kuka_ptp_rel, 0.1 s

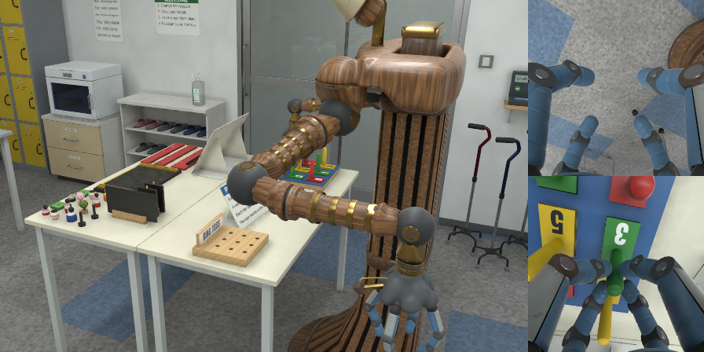R joints 90 73 -101 103 70 -82 -40, 532 -596 880, 2 -1 -100, 56 83 0, 20, tips 0 -20 178, 19 0 179, 0 20 178, -22 0 179. L joints 71 80 92 105 -79 -91 -10, -225 737 996, 0 0 -100, 97 -23 0, 80, tips 0 49 179, 49 0 179, 0 -50 179, -50 0 179. Torso joints 385. Base. Camera -312 1719 1755, 37 -85 -37, -92 -40 1

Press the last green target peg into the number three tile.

R: PTP_REL {A1 0.10, A2 0.41, A3 0.53, A4 0.56, A5 0.48, A6 -0.56, A7 0.22}
R: GRIP(35.0)
R: SET_thumb({thumb_x 0.0, thumb_y -5.4, thumb_z 0.4})
R: SET_index({index_x 6.4, index_y 0.0, index_z 0.4})
R: SET_middle({middle_x 0.0, middle_y 5.9, middle_z 0.4})
R: SET_ring({ring_x -5.4, ring_y 0.0, ring_z 0.4})
L: GRIP(79.5)
